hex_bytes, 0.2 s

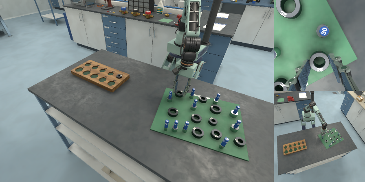R 247 565 655, -1 100 -1, -80 0 60, 47. Base. Camera 617, 0 65 76, 100 1 0

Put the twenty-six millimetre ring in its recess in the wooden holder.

8A598071A800800800BB7800800800
